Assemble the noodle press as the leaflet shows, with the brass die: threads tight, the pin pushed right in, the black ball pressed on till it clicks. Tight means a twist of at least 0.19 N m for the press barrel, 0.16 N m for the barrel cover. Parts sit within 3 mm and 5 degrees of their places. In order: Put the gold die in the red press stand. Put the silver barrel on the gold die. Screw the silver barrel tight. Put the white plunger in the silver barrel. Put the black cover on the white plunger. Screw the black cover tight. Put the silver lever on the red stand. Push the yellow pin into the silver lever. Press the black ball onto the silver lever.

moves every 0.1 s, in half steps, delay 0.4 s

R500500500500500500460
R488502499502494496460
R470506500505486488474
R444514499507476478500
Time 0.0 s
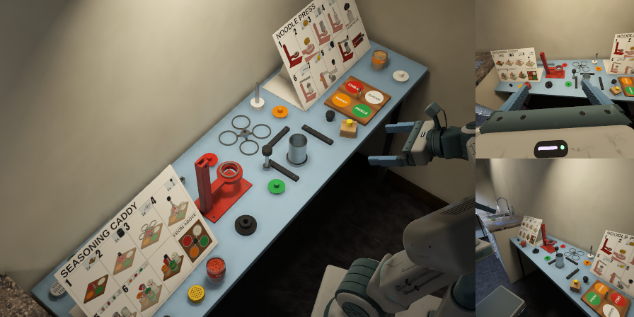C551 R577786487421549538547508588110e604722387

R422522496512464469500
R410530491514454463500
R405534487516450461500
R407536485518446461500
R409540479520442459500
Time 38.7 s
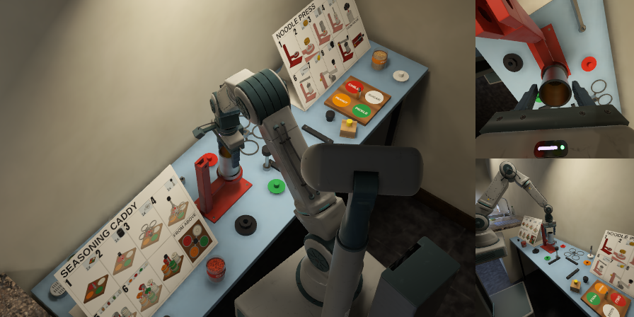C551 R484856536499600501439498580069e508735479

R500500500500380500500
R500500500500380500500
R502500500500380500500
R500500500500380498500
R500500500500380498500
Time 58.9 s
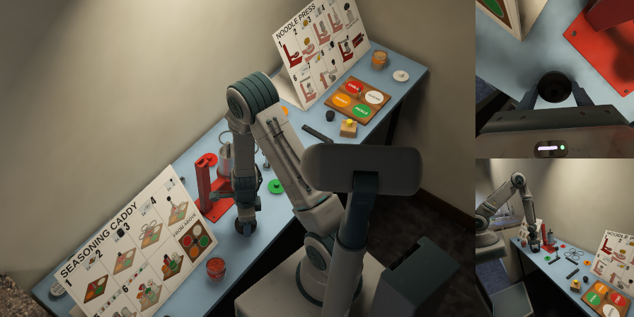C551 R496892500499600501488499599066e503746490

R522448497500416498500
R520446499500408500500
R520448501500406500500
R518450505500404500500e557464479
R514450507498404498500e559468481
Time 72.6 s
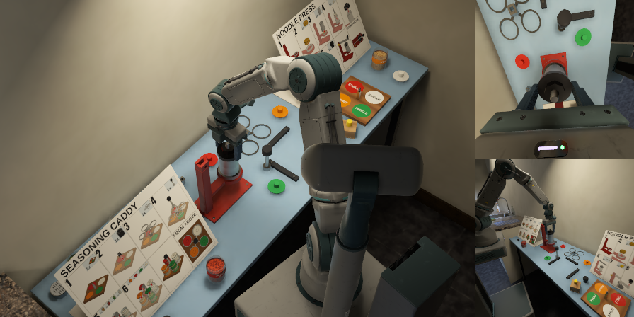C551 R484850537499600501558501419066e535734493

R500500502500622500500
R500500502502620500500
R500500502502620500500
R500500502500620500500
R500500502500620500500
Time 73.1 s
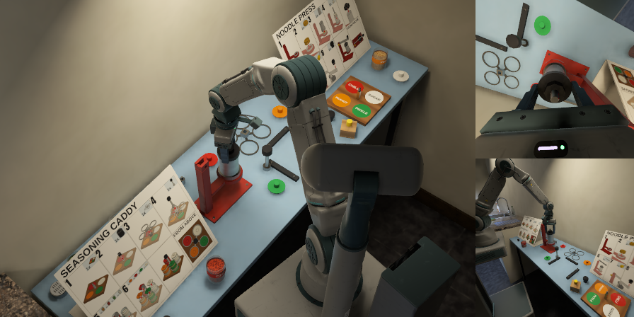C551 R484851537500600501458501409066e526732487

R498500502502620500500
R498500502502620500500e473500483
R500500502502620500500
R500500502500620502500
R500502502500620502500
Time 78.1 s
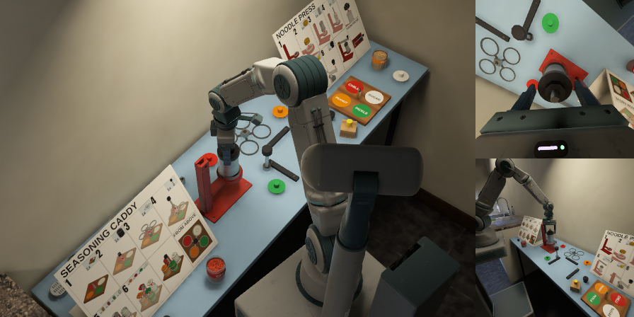C551 R484851537499600501517501401078e530733490

R500500500500380500500
R500500500500380500500
R502500500500380500500
R502500500500404500500e535520522
R500500500500450500500
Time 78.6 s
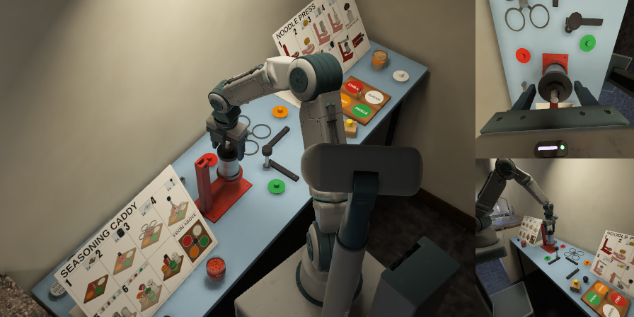C551 R484851537499600501594501465078e539736496

R498500500500486500500
hold
hold
R502500500500500500479
hold
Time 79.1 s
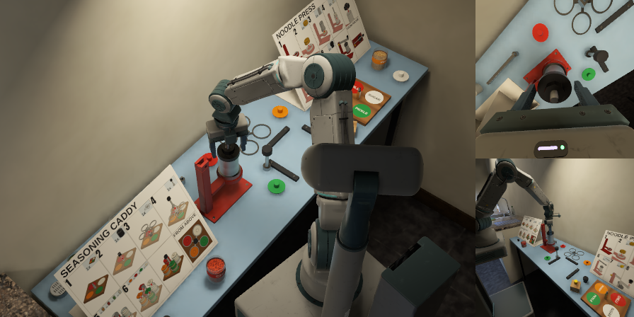C551 R484851537499600501596500528078e545740500

hold
hold
R500500500500508500500
R500500500500548500500
R500500500500590500500
R500500500500614500500
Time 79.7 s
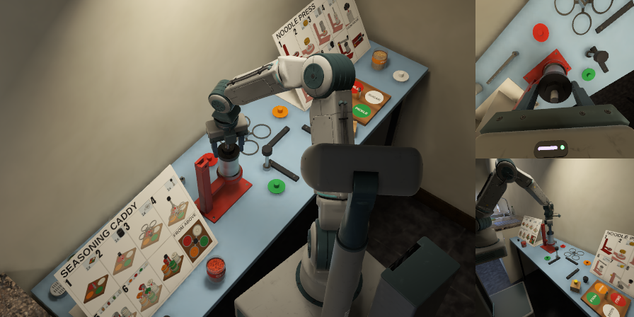C551 R484851537499600501596500529066e545740500

R500500498500620500500
R498500500500622500500
R498500500500620500500
R498500500500620500500
R498500500500620500500
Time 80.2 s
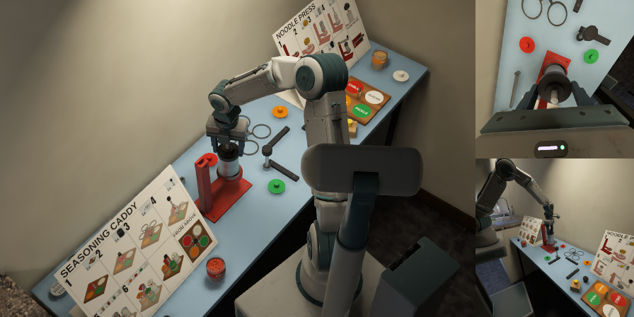C551 R484851537499600501591501458066e539736495

R498500500502620500500
R498500500502620500500
R498500502500620500500
R498500502500620500500
R498500502502620500500
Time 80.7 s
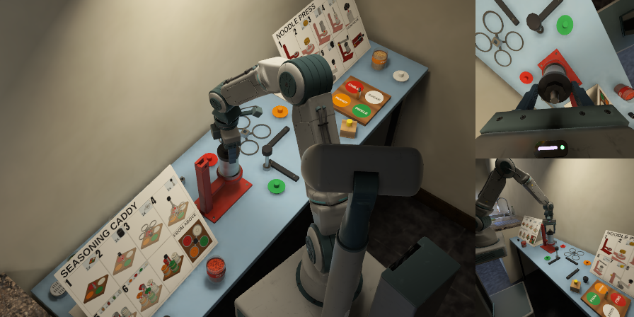C551 R484851537499600501520501402066e531734491

R498500502502620500500
R498500502502620500500
R498500502502620500500
R498500502502620500500
R498500502500620500500
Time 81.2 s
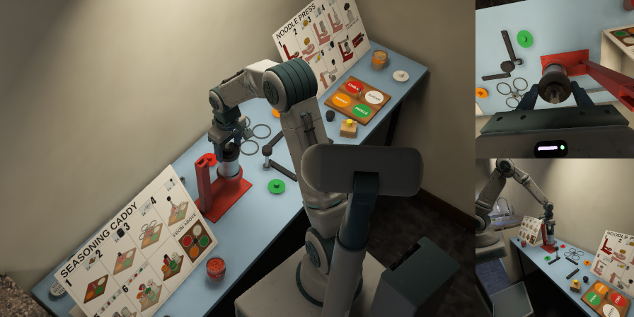C551 R484851536500600501419500442066e521732484

R500500502500620500500
R500500502500620500500
R500500502502620500500
R500500502502620500500
R500500502500620500500
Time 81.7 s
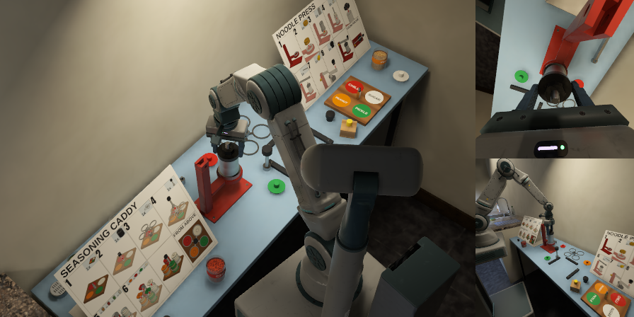C551 R484851536499600501409499542066e513732479

R500500502500622502500e471506484
R500500502500620502500
R500500502500618500500
R500500500500604500500
R500500500500590500500
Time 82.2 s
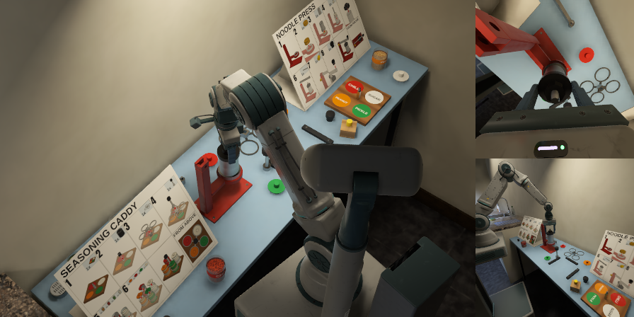C551 R484852536500600501480499598066e505733475

R500500500500574500500
R500500500500564500500
R500500500500550500500
R500500500500540502500
R500500500500532502500
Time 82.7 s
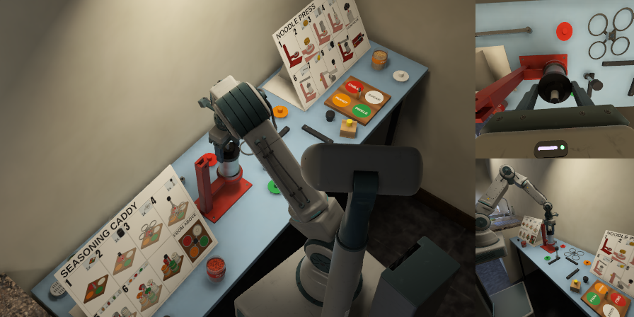C551 R484852537499600501570499572066e496736470

R500500500500528500500
R500500500500520500500
R500500500500512502500
R500500500500494500500
hold
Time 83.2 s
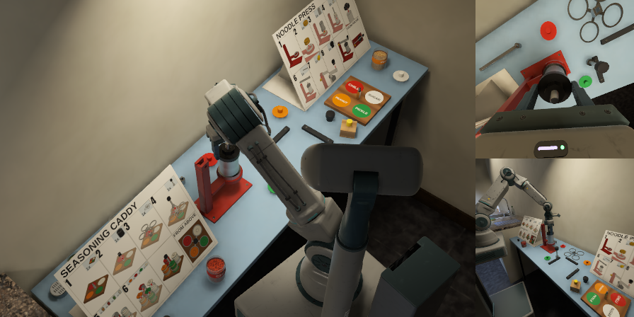C551 R484852537500600502590500544066e493738468

hold
hold
hold
R500500500500498500519
hold
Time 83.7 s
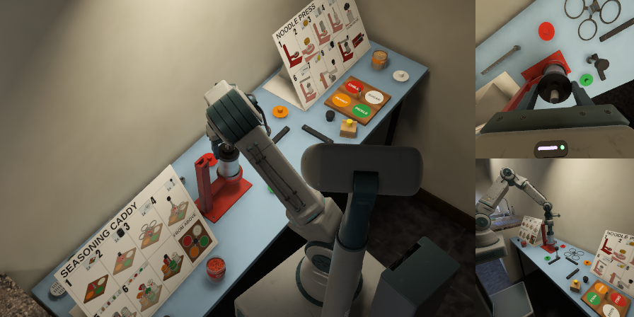C551 R484852537500600502590500543066e493738468

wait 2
R500490500
R500472500
R498448500500498500500
R494424500498492502500
R480416499494474506500
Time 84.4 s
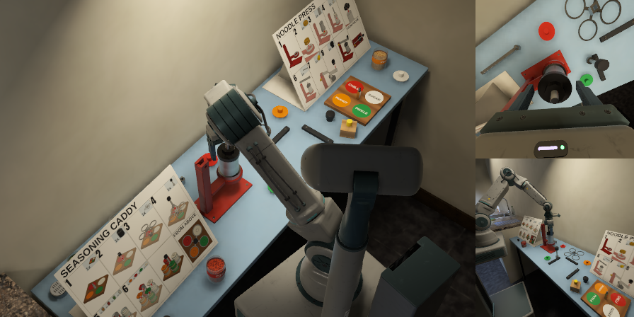C551 R484851537500600502590500544085e493738468

R462424498489448511500
R446448497485426515500
R436474497485416521500
R432498494487414525500
R430512492490416530500
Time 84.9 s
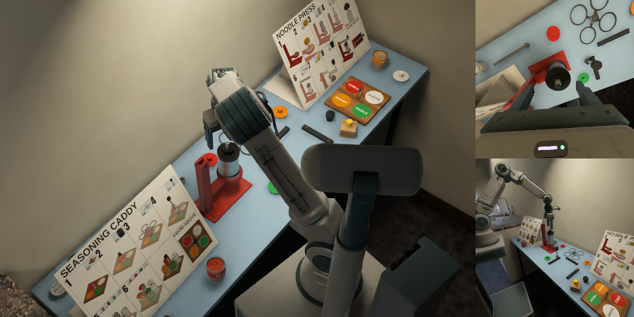C551 R481834536496600498581505559085e500731464

R430526490492416534500
R428538490494416536500
R427550488496418540500
R423562484500420542500
R423576480502422544500
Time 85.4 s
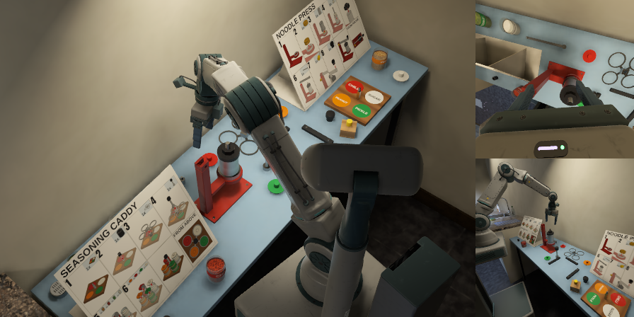C551 R464833534483597480517523596085e502735475

R421592476504428544500
R425606474504438542500
R434614468504450536500
R446612469505464528500
R458602470503478518500
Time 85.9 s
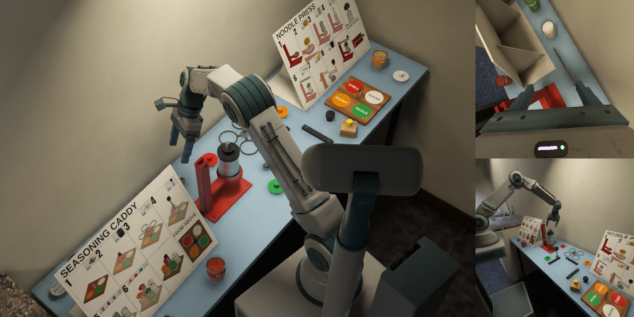C551 R445850530471588462445517582085e500749490

R469582476503488510500
R481560481
R491536487502498502500
hold
R500504500
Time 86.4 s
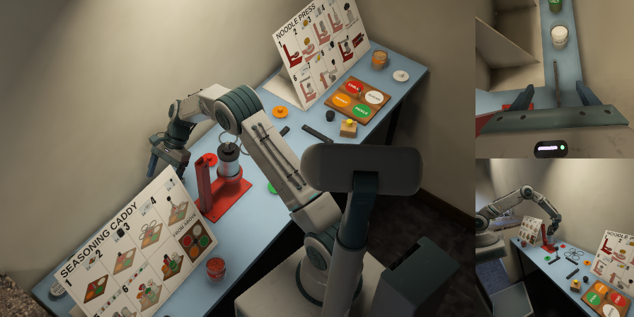C551 R432876523465582455421501562085e494768500

hold
hold
R500500500500500500460
R500498500500500500460
R500498500500500500460
R500500500500500500481
